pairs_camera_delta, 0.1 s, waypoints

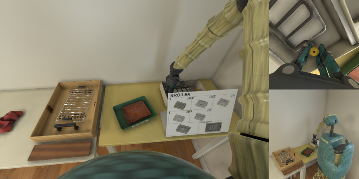R 277 12 933, 0 68 73, -75 49 -45, 24. Base. Head -4 47. Camera 767, 0 -68 -73

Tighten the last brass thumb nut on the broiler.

position x=+0 y=+0 z=+0 rotation rx=-0.1 ry=+0.2 rz=+0.1 grip=-4 | base forward=+0 left=+0 turn_left=+0.0 | head pan=+0.0 tilt=+0.1
